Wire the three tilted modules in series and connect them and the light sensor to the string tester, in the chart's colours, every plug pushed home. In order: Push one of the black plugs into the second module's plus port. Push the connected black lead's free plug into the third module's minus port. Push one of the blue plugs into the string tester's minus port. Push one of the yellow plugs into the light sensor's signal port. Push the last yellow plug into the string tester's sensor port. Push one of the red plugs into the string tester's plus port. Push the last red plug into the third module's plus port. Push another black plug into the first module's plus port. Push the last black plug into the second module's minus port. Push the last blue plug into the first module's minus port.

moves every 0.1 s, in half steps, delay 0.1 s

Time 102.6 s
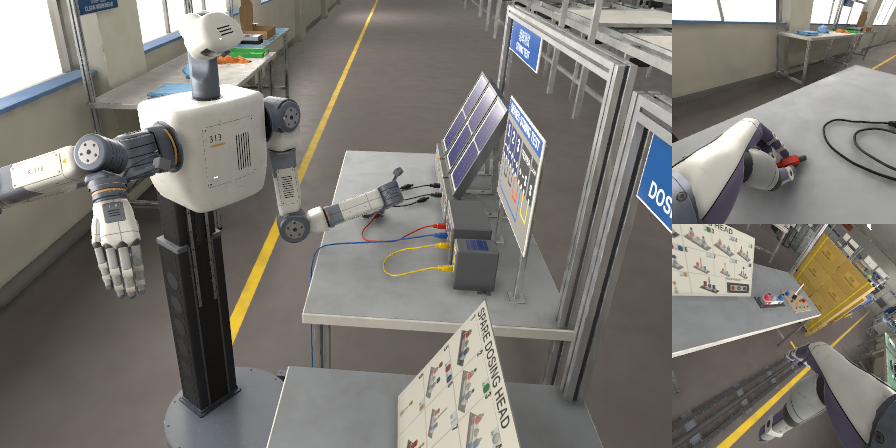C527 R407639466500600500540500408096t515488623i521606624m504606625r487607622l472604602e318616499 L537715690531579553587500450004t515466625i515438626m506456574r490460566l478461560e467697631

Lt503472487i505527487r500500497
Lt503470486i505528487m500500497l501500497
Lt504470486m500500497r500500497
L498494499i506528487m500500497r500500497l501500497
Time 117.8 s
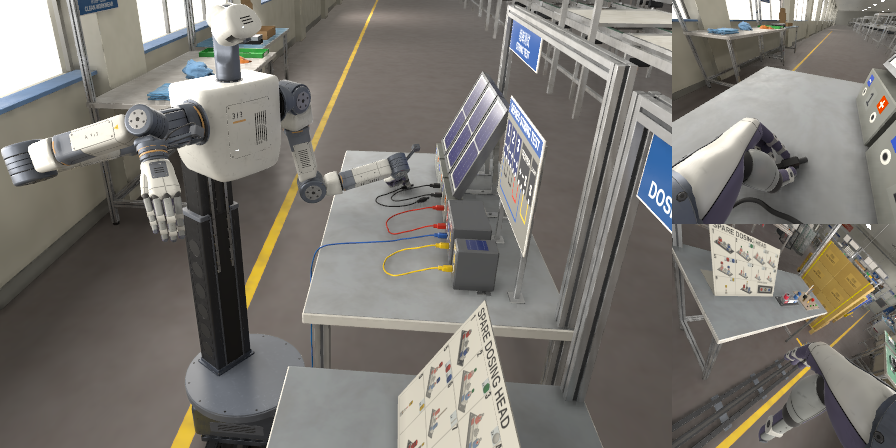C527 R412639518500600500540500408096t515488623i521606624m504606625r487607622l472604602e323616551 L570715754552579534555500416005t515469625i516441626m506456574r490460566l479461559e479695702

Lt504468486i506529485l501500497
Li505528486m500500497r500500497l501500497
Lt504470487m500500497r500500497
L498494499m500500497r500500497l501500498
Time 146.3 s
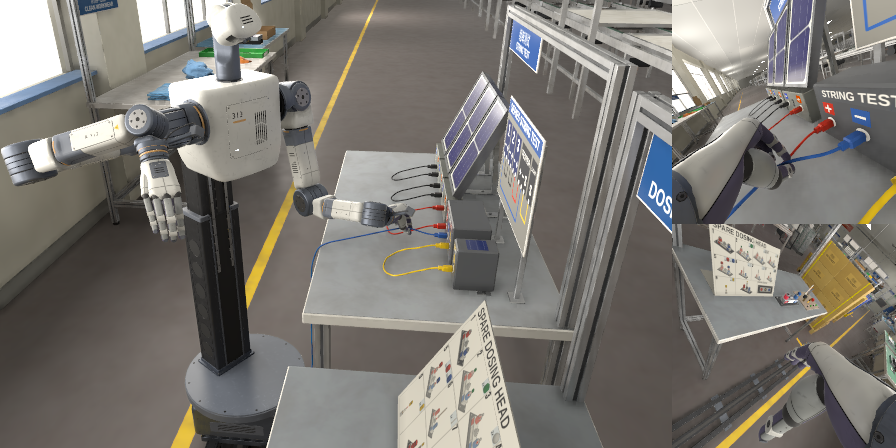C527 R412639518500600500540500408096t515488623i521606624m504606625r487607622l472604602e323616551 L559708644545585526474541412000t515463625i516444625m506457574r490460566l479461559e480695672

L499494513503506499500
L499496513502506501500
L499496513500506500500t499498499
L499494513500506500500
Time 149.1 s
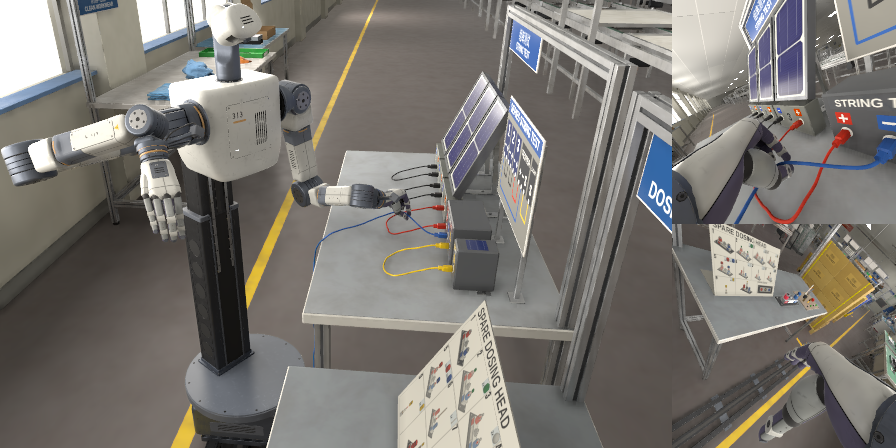C527 R412639517500600500540500408096t515488623i521606624m504606625r487607622l472604602e323616551 L559702659550585519453544424000t514461624i516444625m506457574r490460566l479461559e476696695

Lt500499500
hold
Lt500499500
Lt500499500
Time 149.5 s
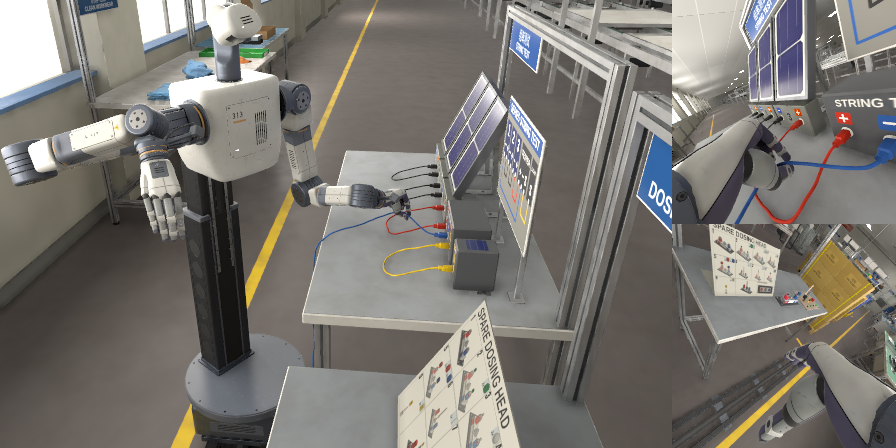C527 R412639518500600500540500408096t515488623i521606624m504606625r487607622l472604602e323616551 L559702659549585519453544424000t514462624i516444625m506457574r490460566l479461559e476696695

hold
Lt500499500
hold
hold
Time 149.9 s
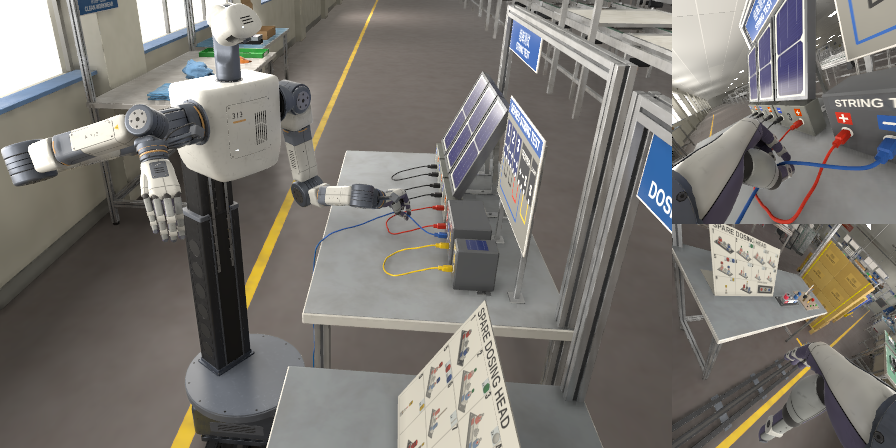C527 R412639518500600500540500408096t515488623i521606624m504606625r487607622l472604602e323616551 L559702659550585519453544424000t515462624i516444625m506457574r490460566l479461559e476696695

hold
hold
hold
hold
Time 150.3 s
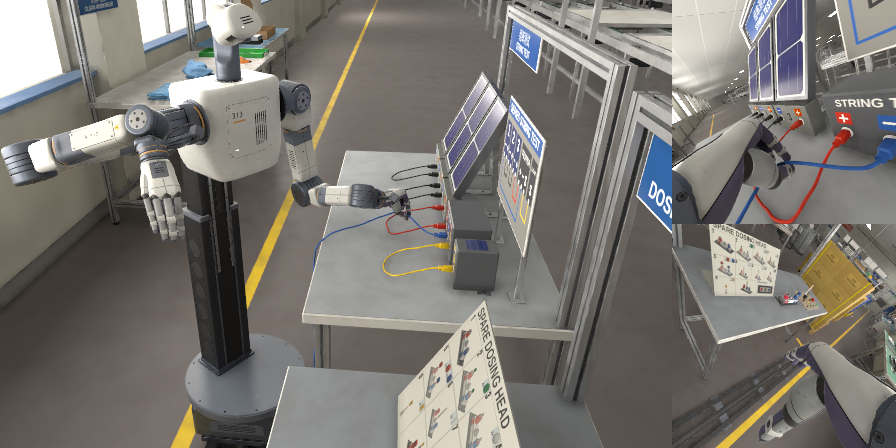C527 R412639518500600500540500408096t515488623i521606624m504606625r487607622l472604602e323616551 L559702659550585519453544424000t515462624i516444625m506457574r490460566l479461559e476696695

hold
hold
hold
hold
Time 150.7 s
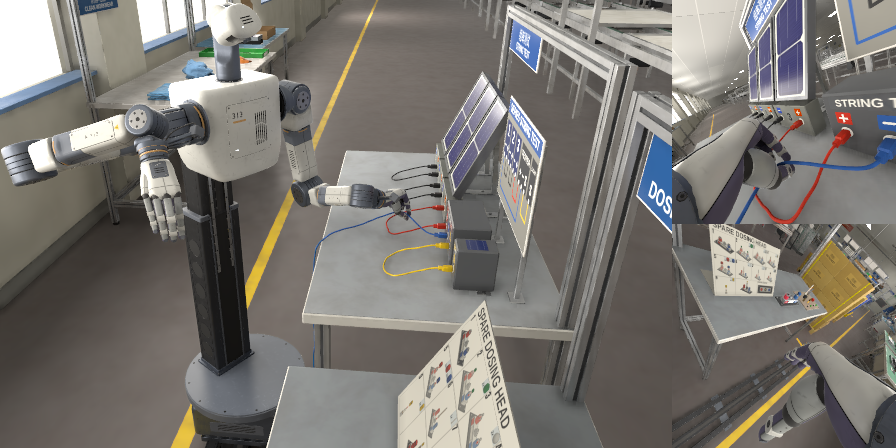C527 R412639518500600500540500408096t515488623i521606624m504606625r487607622l472604602e323616551 L559702659550585519453544424000t515462624i516444625m506457574r490460566l479461559e476696695

hold
hold
hold
hold
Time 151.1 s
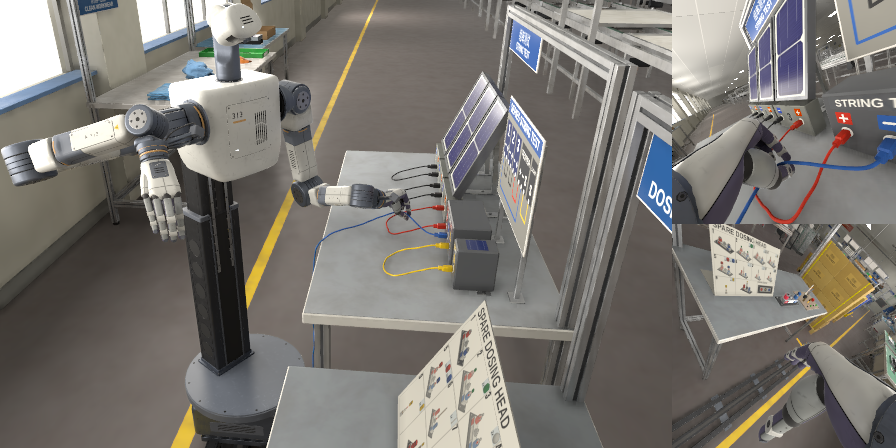C527 R412639518500600500540500408096t515488623i521606624m504606625r487607622l472604602e323616551 L559702659550585519453544424000t515462624i516444625m506457574r490460566l479461559e476696695

hold
hold
hold
hold
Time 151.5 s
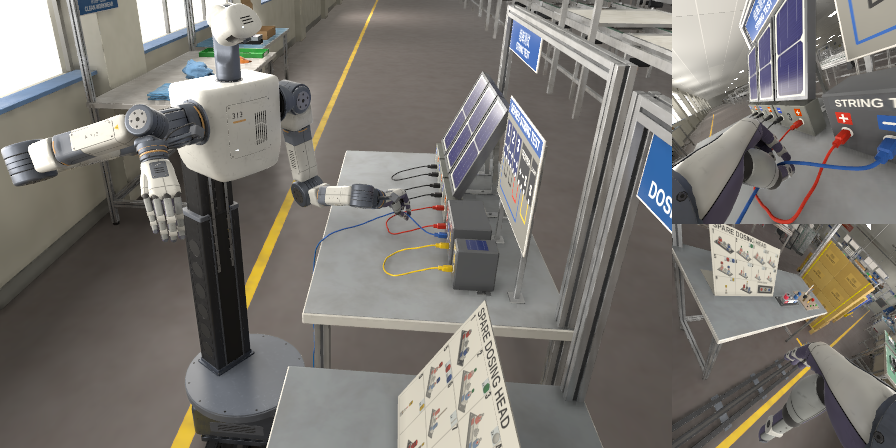C527 R412639518500600500540500408096t515488623i521606624m504606625r487607622l472604602e323616551 L559702659550585519453544424000t515462624i516444625m506457574r490460566l479461559e476696695

hold
hold
hold
hold
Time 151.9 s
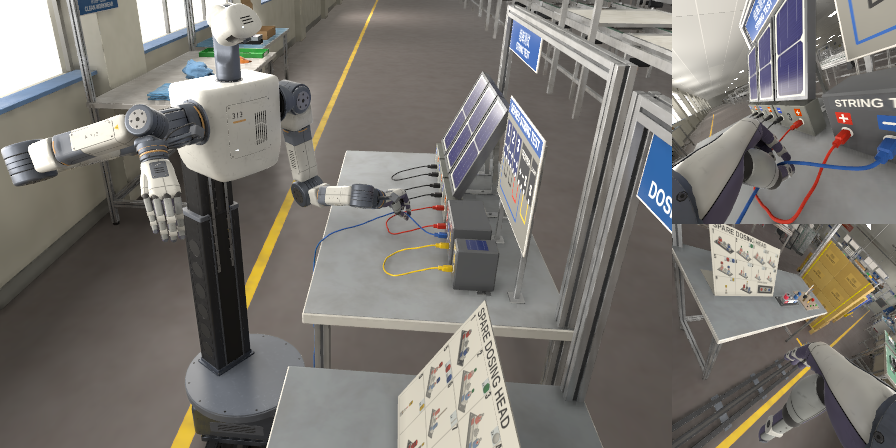C527 R412639518500600500540500408096t515488623i521606624m504606625r487607622l472604602e323616551 L559702659550585519453544424000t515462624i516444625m506457574r490460566l479461559e476696695

hold
hold
hold
hold
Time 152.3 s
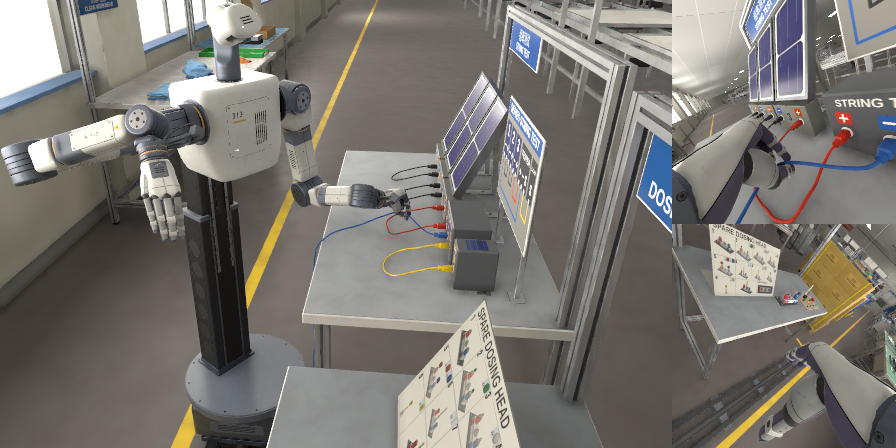C527 R412639518500600500540500408096t515488623i521606624m504606625r487607622l472604602e323616551 L559702659550585519453544424000t515462624i516444625m506457574r490460566l479461559e476696695

hold
hold
hold
hold
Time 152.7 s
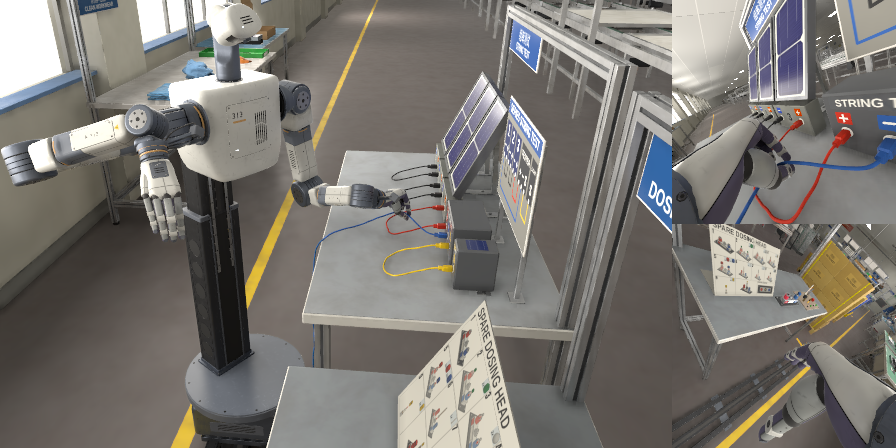C527 R412639518500600500540500408096t515488623i521606624m504606625r487607622l472604602e323616551 L559702659550585519453544424000t515462624i516444625m506457574r490460566l479461559e476696695

hold
L500496511
L501494522501502498500
L502492538t499499499
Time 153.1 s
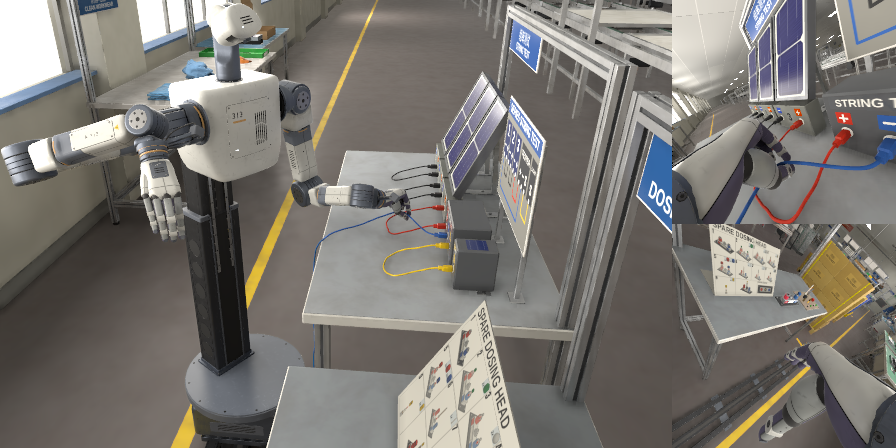C527 R412639517500600500540500408096t515488623i521606624m504606625r487607622l472604602e323616551 L559702659550585519453544424000t515462624i516444625m506457574r490460566l479461559e476696696

L501490548501504498500
L501488559
L502486566500504500500e467494542
L503486571501504498500e463494541
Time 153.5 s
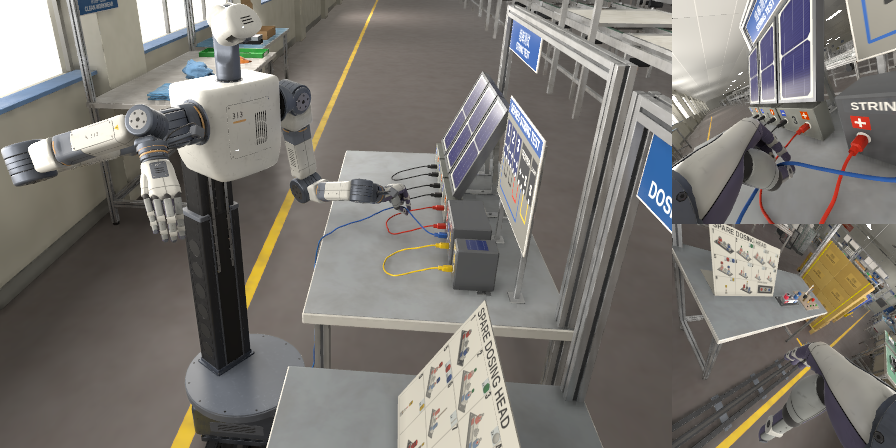C527 R412639517500600500540500408096t515488623i521606624m504606625r487607622l472604602e323616551 L560700667551584519452545425000t516463624i516444625m506457574r490460566l479461559e475695703

L501484570501504498500t499497499e468490550
L500482572503504499500t498497499
L499482574t498496499
L499484574501504498500t498497500
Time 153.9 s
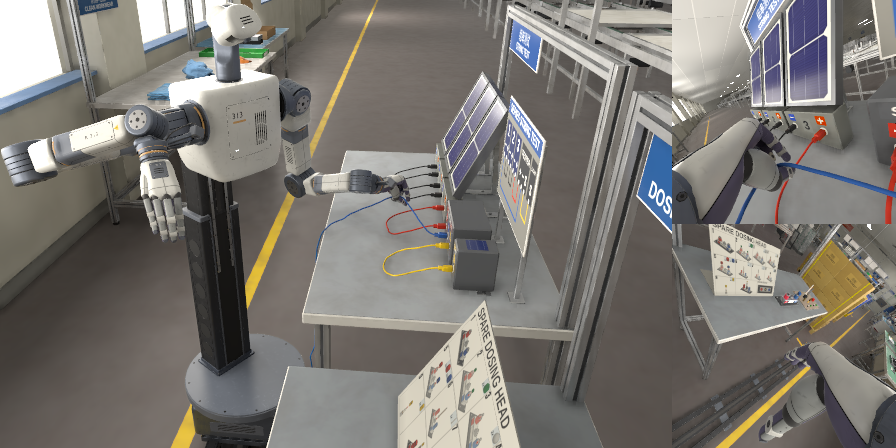C527 R412639517500600500540500408096t515488623i521606624m504606625r487607622l472604602e323616551 L561698680551584518450546427000t516463624i516444625m506457574r490460566l479461559e469694712

L498482571501504498500t499497500
L496480570501504498500t499497500e475472563
L494480571e476468562
L494480571500504500500
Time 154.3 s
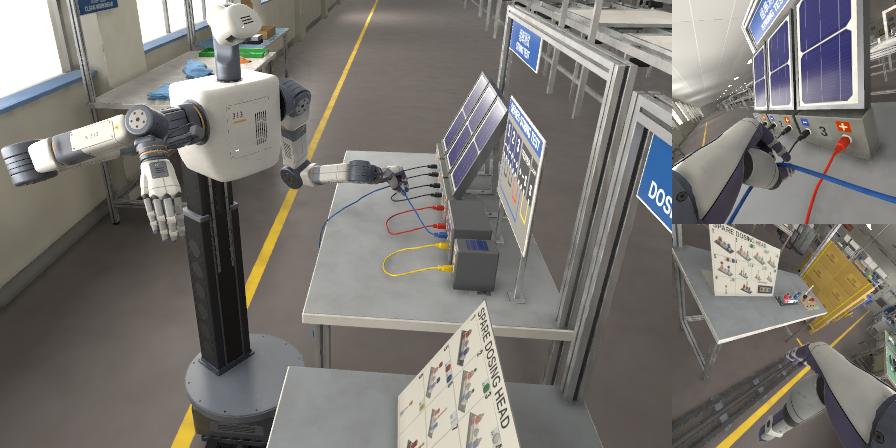C527 R412639517500600500540500408096t515488623i521606624m504606625r487607622l472604602e323616551 L561695694552583518449547428000t515462624i516444625m506457574r490460566l479461559e465689724

L494480571501504498500
L492478570501504498500
L490478570501504498500
L488476569e463458552
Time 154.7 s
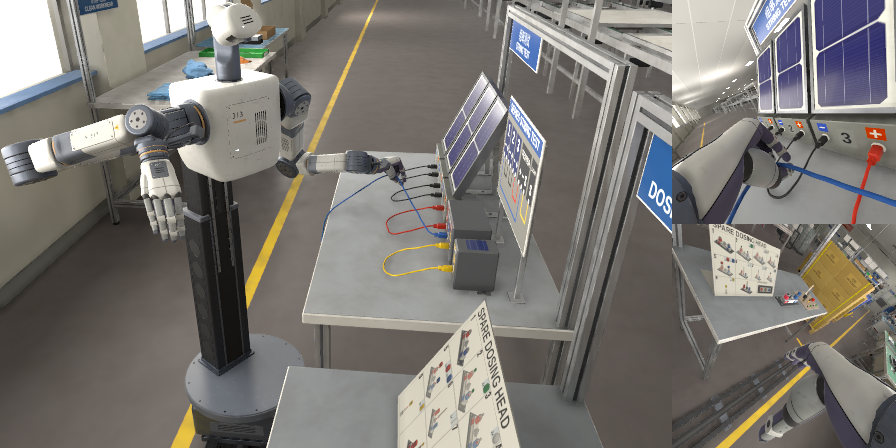C527 R412639517500600500540500408096t515488623i521606624m504606625r487607622l472604602e323616551 L560691707553583517448548430000t515461624i516444625m506457574r490460566l479461559e459683735

L488476569502504501500
L488476569t499499499
L488476571501504498500
L486476570e451448538
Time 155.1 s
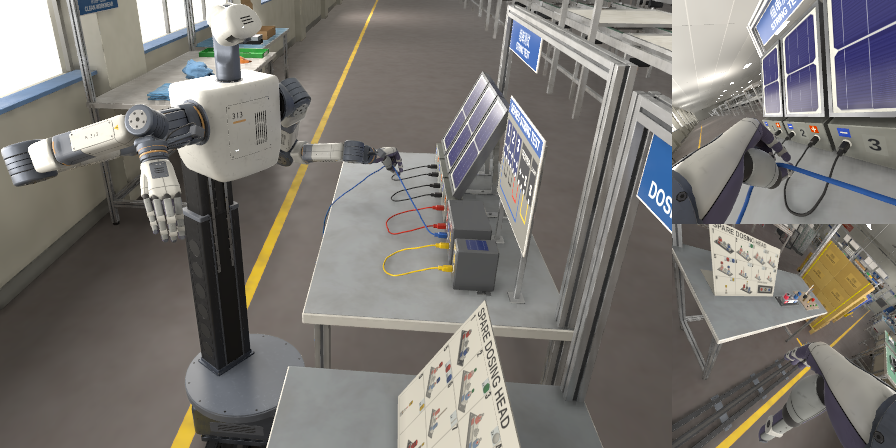C527 R412639517500600500540500408096t515488623i521606624m504606625r487607622l472604602e323616551 L558686720554583517446549432000t515461624i516444625m506457574r490460566l479461559e452675744

L486476568501504498500e454450533
L489478563t500499500e454466515
L489482556500504500500e451484497
L492486544501504498500e459494489
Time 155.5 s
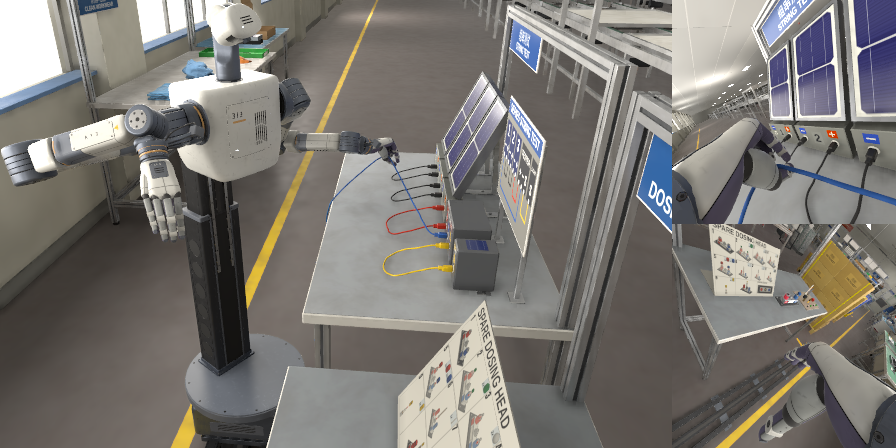C527 R412639518500600500540500408096t515488623i521606624m504606625r487607622l472604602e323616551 L556682732555582516445550433000t515462624i516444625m506457574r490460566l479461559e443666749

L493490536e469496491
L495494522t499497500e483498495
Le491498496
hold
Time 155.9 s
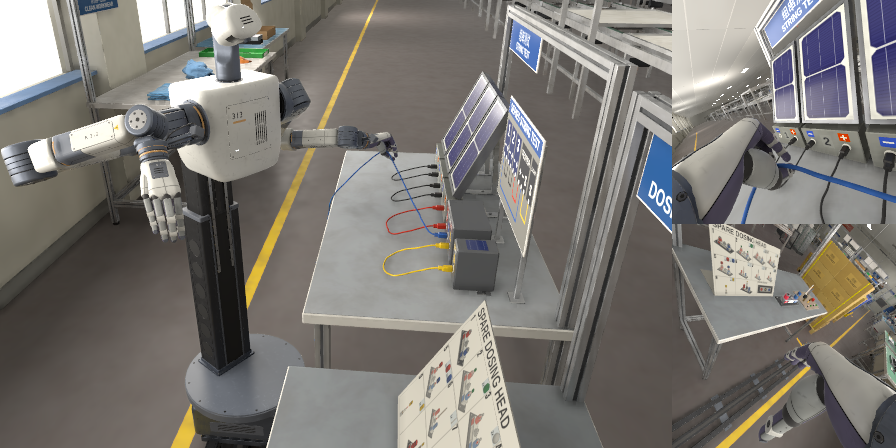C527 R412639517500600500540500408096t515488623i521606624m504606625r487607622l472604602e323616551 L555680739556581516444551435000t515462624i516444625m506457574r490460566l479461559e438666748

L499500502
hold
Lt499499499
hold
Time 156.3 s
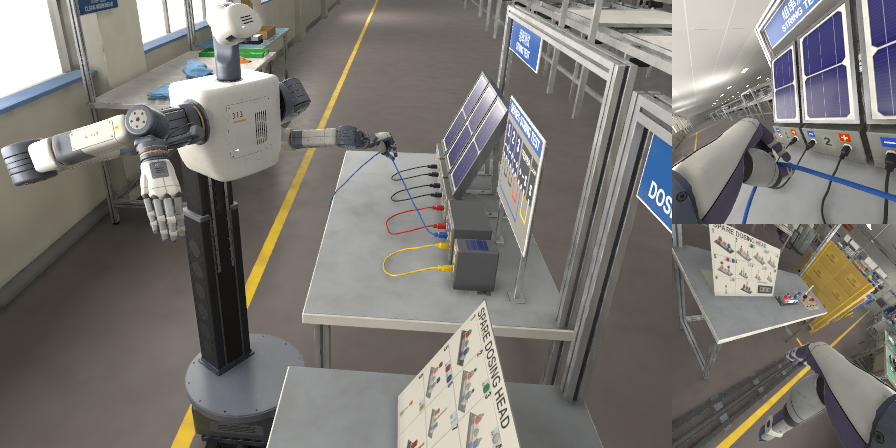C527 R412639517500600500540500408096t515488623i521606624m504606625r487607622l472604602e323616551 L555680739556581516444551435000t515461625i516444625m506457574r490460566l479461559e437666747

hold
hold
Lt499500500
hold
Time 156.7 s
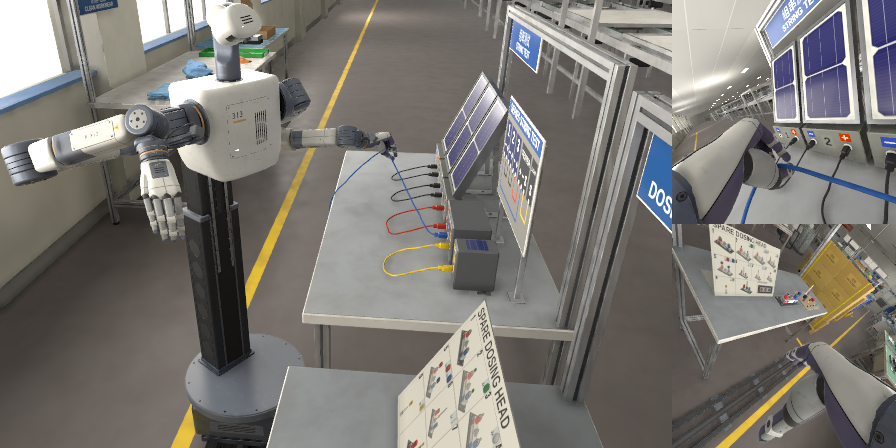C527 R412639518500600500540500408096t515488623i521606624m504606625r487607622l472604602e323616551 L555680739556581516444551435000t515461624i516444625m506457574r490460566l479461559e437666747

hold
hold
hold
hold
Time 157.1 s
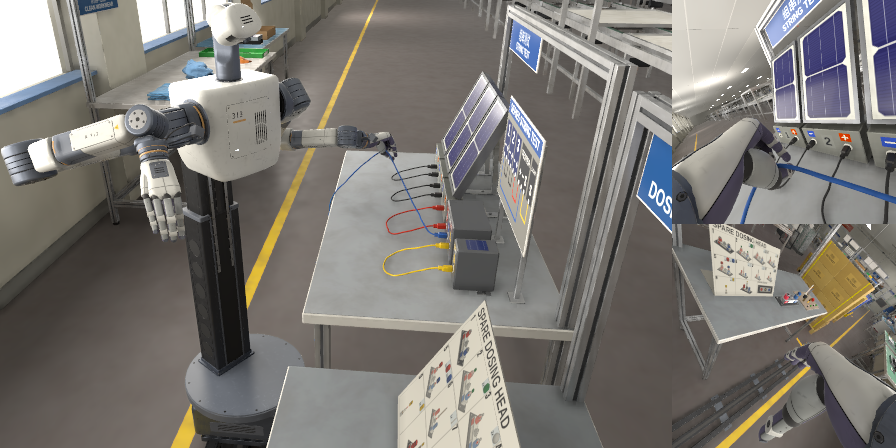C527 R412639518500600500540500408096t515488623i521606624m504606625r487607622l472604602e323616551 L555680739556581516444551434000t515462624i516444625m506457574r490460566l479461559e437666747

hold
Lt500499500
hold
hold
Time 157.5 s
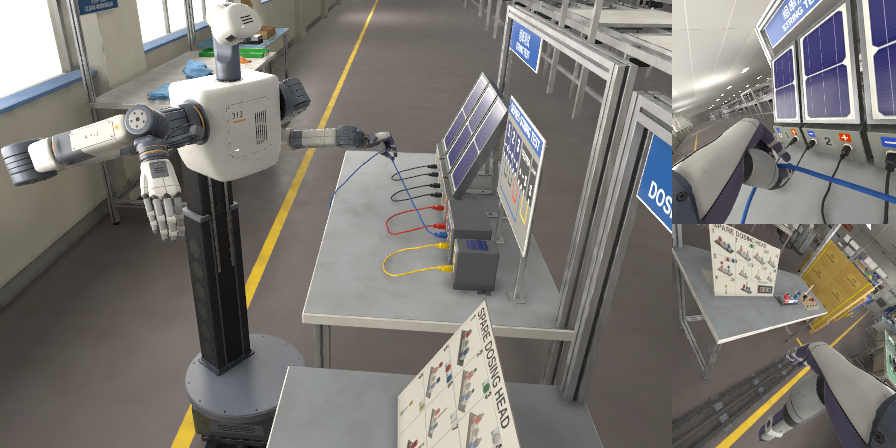C527 R412639518500600500540500408096t515488623i521606624m504606625r487607622l472604602e323616551 L555680739556581516444551434000t515462624i516444625m506457574r490460566l479461559e437666747

hold
hold
hold
hold
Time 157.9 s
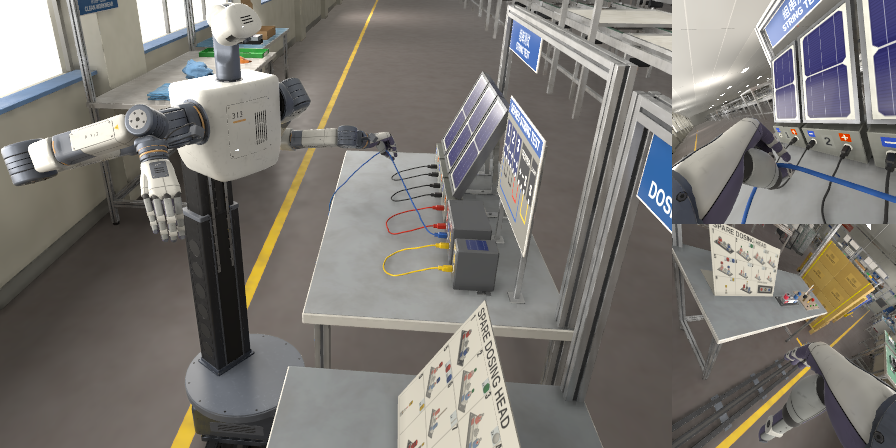C527 R412639518500600500540500408096t515488623i521606624m504606625r487607622l472604602e323616551 L555680739556581516444551434000t515462624i516444625m506457574r490460566l479461559e437666747

hold
hold
hold
hold
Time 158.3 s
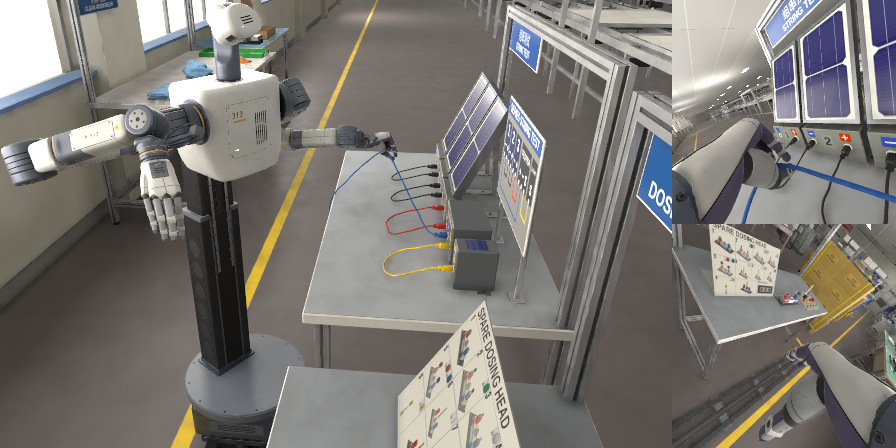C527 R412639518500600500540500408096t515488623i521606624m504606625r487607622l472604602e323616551 L555680739556581516444551434000t515462624i516444625m506457574r490460566l479461559e437666747

hold
hold
hold
hold
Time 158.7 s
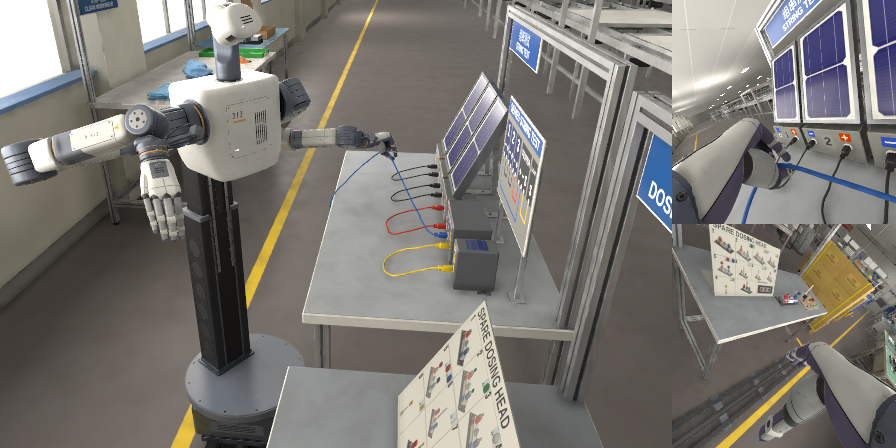C527 R412639518500600500540500408096t515488623i521606624m504606625r487607622l472604602e323616551 L555680739556581516444551434000t515462624i516444625m506457574r490460566l479461559e437666747

hold
hold
hold
hold
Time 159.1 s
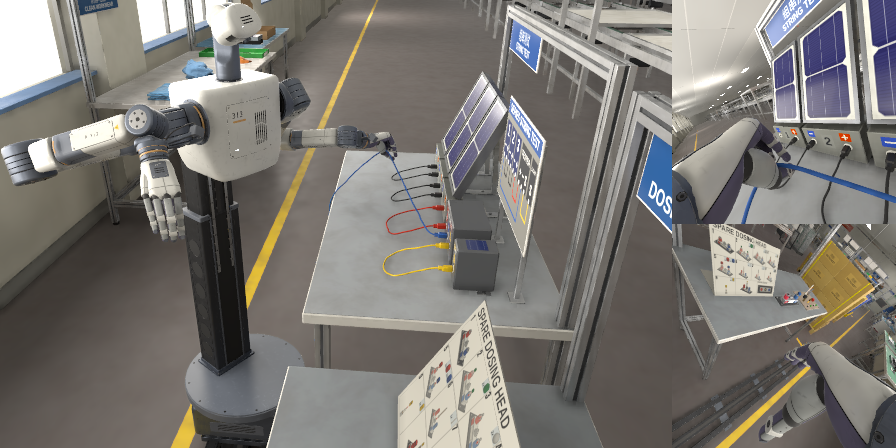C527 R412639518500600500540500408096t515488623i521606624m504606625r487607622l472604602e323616551 L555680739556581516444551434000t515462624i516444625m506457574r490460566l479461559e437666747

hold
hold
hold
hold
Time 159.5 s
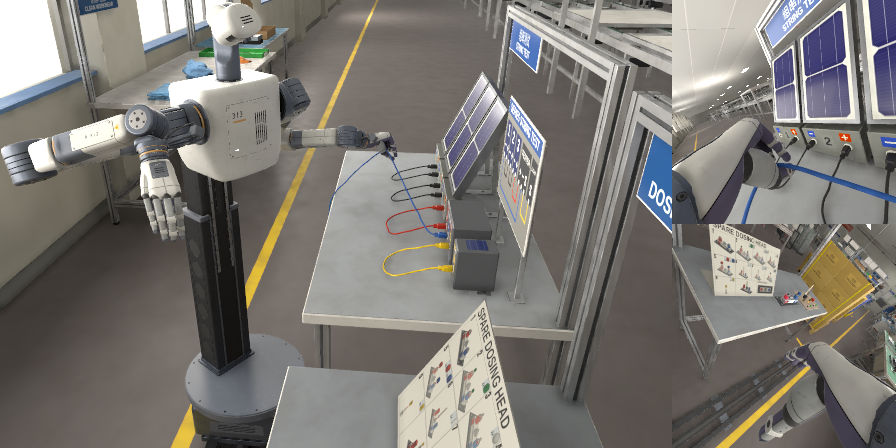C527 R412639518500600500540500408096t515488623i521606624m504606625r487607622l472604602e323616551 L555680739556581516444551434000t515462624i516444625m506457574r490460566l479461559e437666747

Lt500499499
hold
hold
Lt500499500
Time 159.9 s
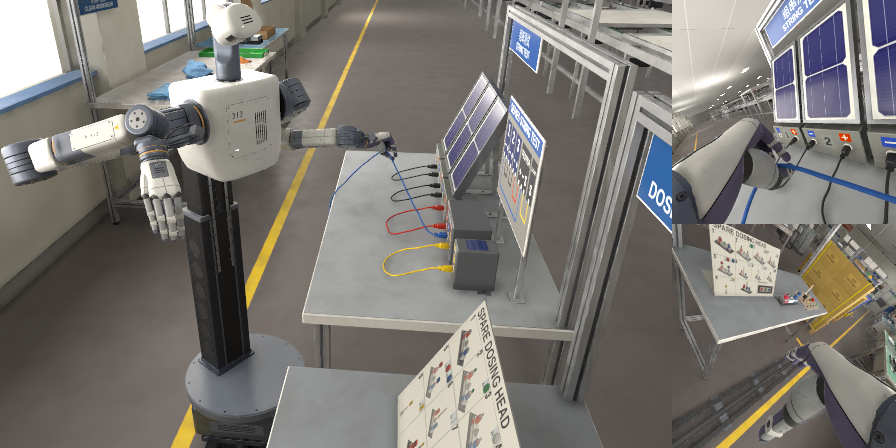C527 R412639518500600500540500408096t515488623i521606624m504606625r487607622l472604602e323616551 L555680739556581516444551434000t515462624i516444625m506457574r490460566l479461559e437666747

hold
hold
hold
hold
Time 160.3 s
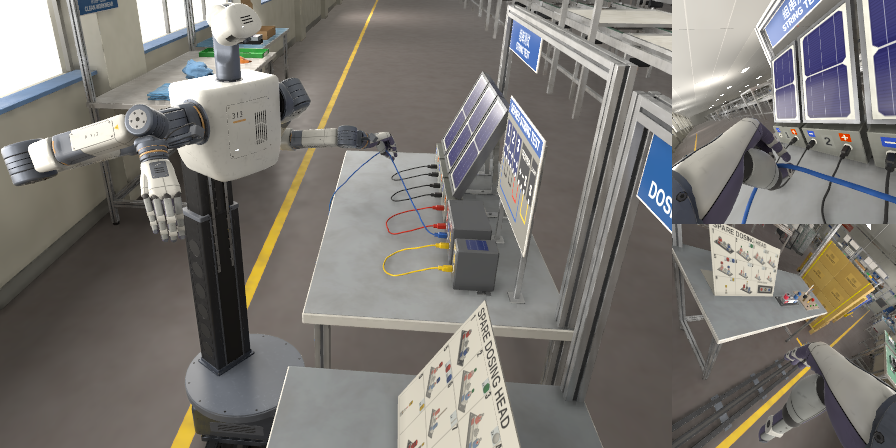C527 R412639518500600500540500408096t515488623i521606624m504606625r487607622l472604602e323616551 L555680739556581516444551434000t515462624i516444625m506457574r490460566l479461559e437666747

hold
hold
Lt500499500
hold
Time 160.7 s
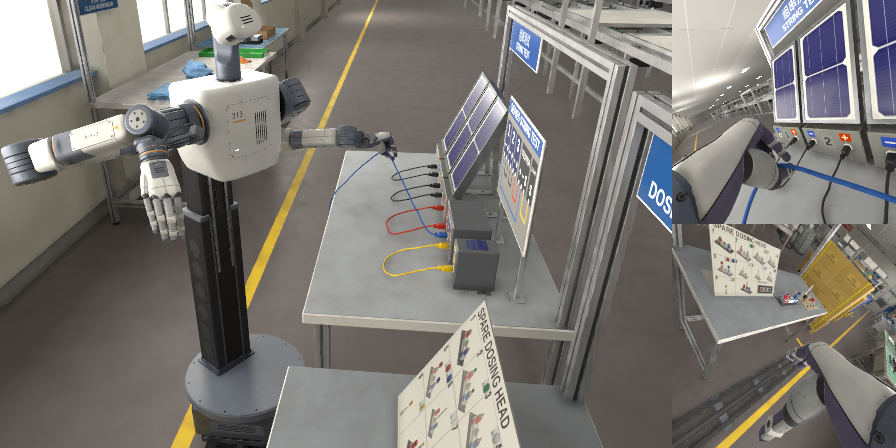C527 R412639518500600500540500408096t515488623i521606624m504606625r487607622l472604602e323616551 L555680739556581516444551434000t515462624i516444625m506457574r490460566l479461559e437666747

hold
hold
hold
hold
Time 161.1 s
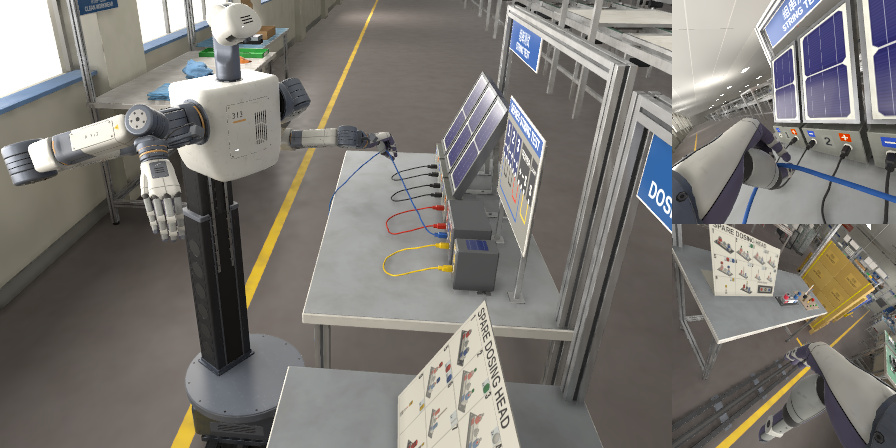C527 R412639518500600500540500408096t515488623i521606624m504606625r487607622l472604602e323616551 L555680739556581516444551434000t515462624i516444625m506457574r490460566l479461559e437666747

hold
hold
hold
hold
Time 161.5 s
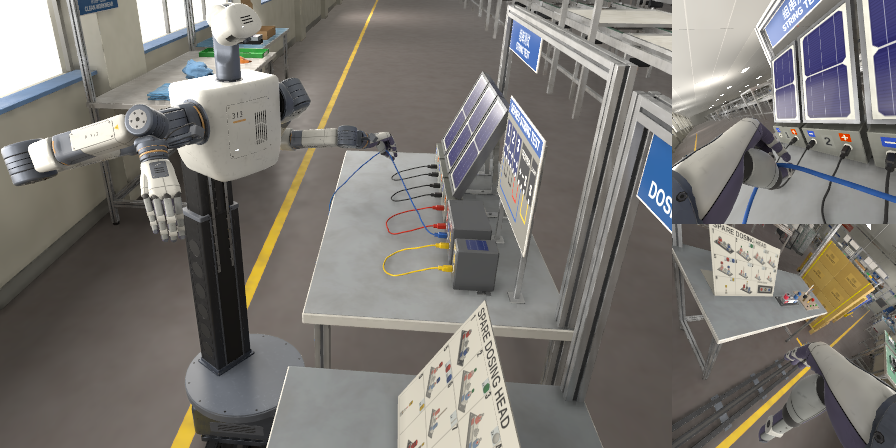C527 R412639518500600500540500408096t515488623i521606624m504606625r487607622l472604602e323616551 L555680739556581516444551434000t515462624i516444625m506457574r490460566l479461559e437666747

Lt499500500
hold
hold
hold
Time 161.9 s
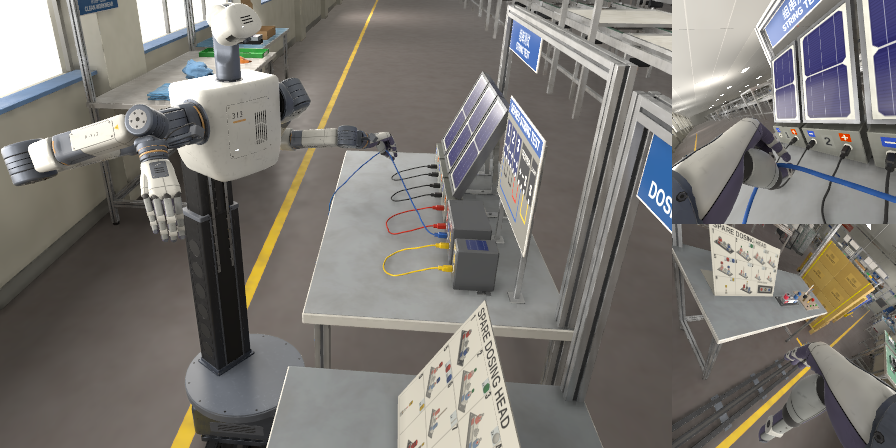C527 R412639518500600500540500408096t515488623i521606624m504606625r487607622l472604602e323616551 L555680739556581516444551434000t515462624i516444625m506457574r490460566l479461559e437666747

hold
hold
L498492510501500498500e493502495
L494486519502500496500e486506487
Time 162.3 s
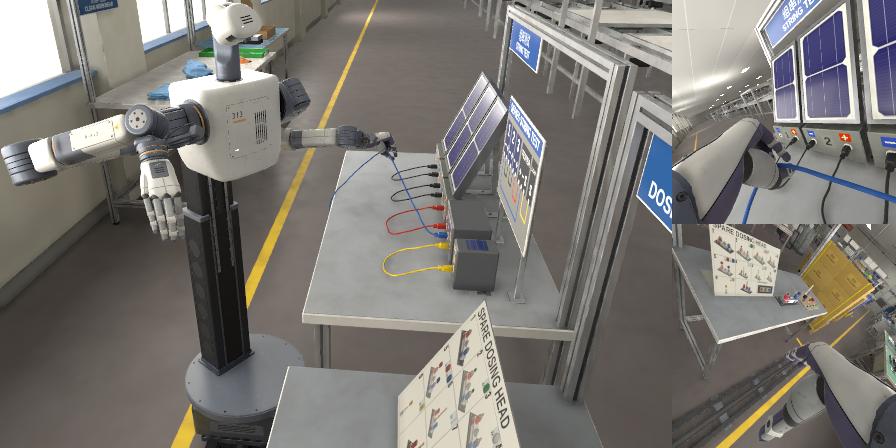C527 R412639518500600500540500408096t515488623i521606624m504606625r487607622l472604602e323616551 L555680739556581516444551434000t515462624i516444625m506457574r490460566l479461559e437666747

L490478528500498494500e478510480
L487472536501496492500e476502485
L487464542501496492500t499498500e476486496
L485460550503496493500e475474509
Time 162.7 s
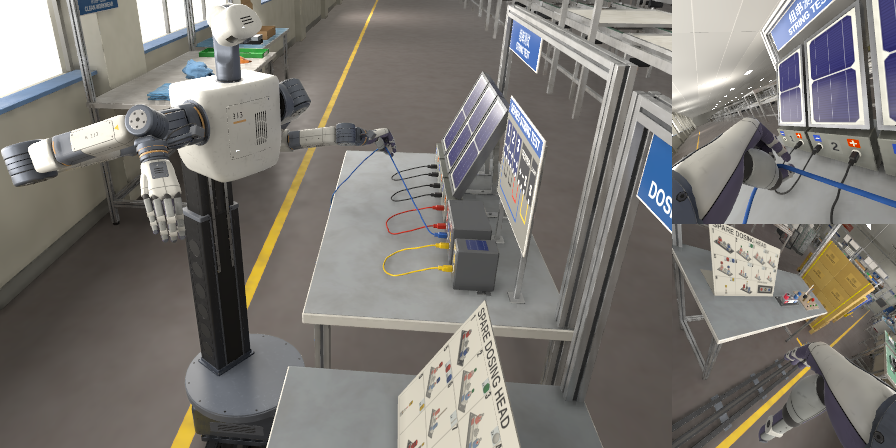C527 R412639517500600500540500408096t515488623i521606624m504606625r487607622l472604602e323616551 L554676743558579518447554434000t515463625i516444625m506457574r490460566l479461559e434667744

L484458554504498491500t499497499
L484458554502498490500
L482456553501496492500t499497499
L483456551501496492500e477486497
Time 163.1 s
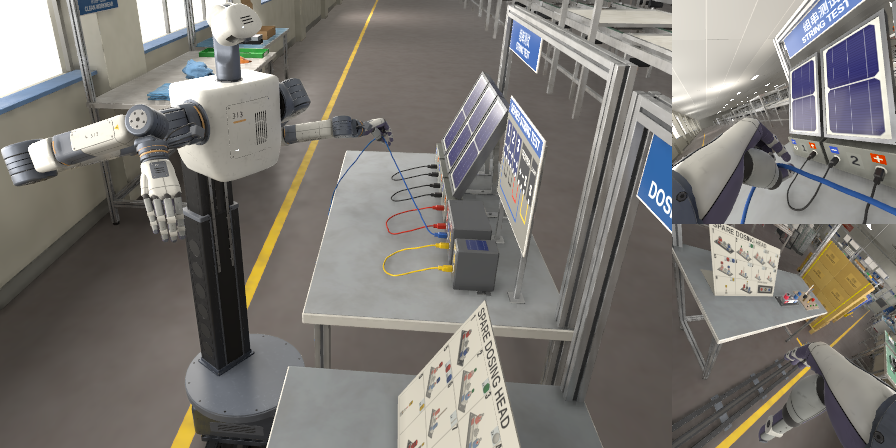C527 R412639518500600500540500408096t515488623i521606624m504606625r487607622l472604602e323616551 L551668753562575521452558434000t515463624i516444625m506457574r490460566l479461559e429663746

L483456551503496493500e479498487
L482456553502496490500t499497499e483508480
L482456553502496490500e486510481
L480456552502496490500e490512483
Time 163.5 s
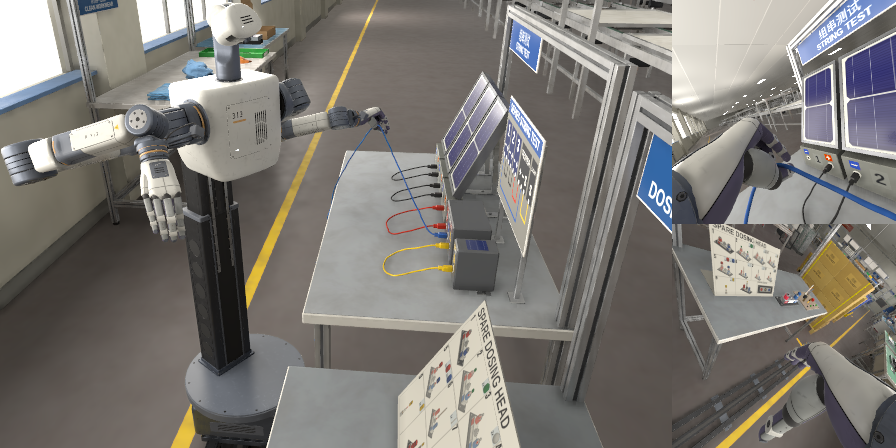C527 R412639517500600500540500408096t515488623i521606624m504606625r487607622l472604602e323616551 L548660762566571524457562434000t515462624i516444625m506457574r490460566l479461559e425662744

L479456550503496493500t499498500e491510485
L478456547503496493500e495512485
L477456549503496493500e497510488
L478456547504496491500e498510488
